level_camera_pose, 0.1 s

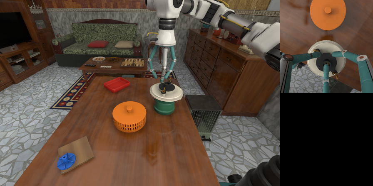R 98 267 525, 0 100 0, 4 0 100, 36, tips 0 -24 199, 21 12 200, -21 12 200. Base. Camera 470, 0 56 83, 100 0 0
R525567381500600500504500600036t500500500i500500500m500500500 B500500500

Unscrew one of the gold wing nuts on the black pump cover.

R525567380500600500503500600035i499499500m501499500
